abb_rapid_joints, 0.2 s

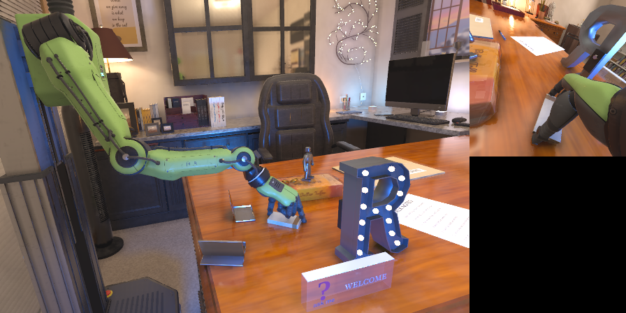R joints 20 16 68 -52 48, 612 -325 13, 18 19 -97, 72 -69 0, 62, tips 16 -6 125, 16 97 126, 7 45 63, -10 43 56. Torso joints 764. Camera 315 -947 397, 23 93 -28, 97 -25 -6
MoveAbsJ [20.2,16.0,68.1,-51.9,48.1], vmax, fine, tool0;
g_MoveTo 61.9;
Set_thumb [15.7,-5.8,124.8];
Set_index [15.6,96.7,126.4];
Set_middle [6.7,45.4,62.5];
Set_ring [-10.0,42.8,55.9];
Set_torso [764.1];

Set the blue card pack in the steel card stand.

MoveAbsJ [18.2,16.4,68.9,-48.6,56.6], vmax, fine, tool0;
g_MoveTo 46.4;
Set_thumb [16.3,3.1,126.4];
Set_index [14.9,92.4,127.4];
Set_middle [6.7,44.4,63.5];
Set_ring [-9.9,42.0,56.5];
